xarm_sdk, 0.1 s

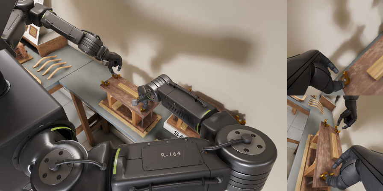R 429 -66 185, 0 0 -100, 45 89 0, 11, tips 13 22 105, 13 56 106, 5 36 62, -9 34 56, -18 33 50. L 486 163 185, 0 1 -100, -100 3 0, 11, tips 13 -23 105, 13 -56 106, 6 -36 62, -9 -34 55, -18 -33 50. Base. Camera 66 -385 761, 51 44 -74, 68 -73 3
right.set_servo_cartesian([429.5, -65.5, 184.8, 179.9, -0.2, 153.0])
right.set_gripper_position(120)
right.move_thumb(12.8, 22.3, 104.6)
right.move_index(12.7, 56.2, 105.6)
right.move_middle(5.2, 36.4, 62.5)
right.move_ring(-8.5, 33.8, 55.5)
right.move_little(-17.6, 33.2, 49.9)
left.set_servo_cartesian([485.8, 163.3, 184.8, -179.8, 0.4, -91.9])
left.set_gripper_position(114)
left.move_thumb(12.7, -22.7, 104.8)
left.move_index(13.1, -55.9, 105.6)
left.move_middle(5.5, -36.5, 62.3)
left.move_ring(-8.7, -33.5, 55.3)
left.move_little(-17.7, -33.1, 49.6)
base.move(0.0, 0.0, 0.0)

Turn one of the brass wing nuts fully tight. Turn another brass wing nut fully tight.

right.set_servo_cartesian([429.4, -64.7, 166.3, 180.0, -0.3, 151.0])
right.set_gripper_position(124)
right.move_thumb(13.0, 22.1, 104.6)
right.move_index(13.2, 56.8, 105.4)
right.move_middle(4.8, 36.7, 62.0)
right.move_ring(-8.6, 34.1, 55.5)
right.move_little(-18.1, 33.2, 50.1)
left.set_servo_cartesian([485.7, 164.2, 167.1, -179.9, 0.4, -93.9])
left.move_thumb(12.4, -22.5, 104.7)
left.move_index(13.0, -55.7, 105.6)
left.move_middle(5.4, -36.3, 61.5)
left.move_ring(-8.8, -33.3, 55.2)
left.move_little(-17.9, -33.2, 49.3)
base.move(0.0, 0.1, 0.0)
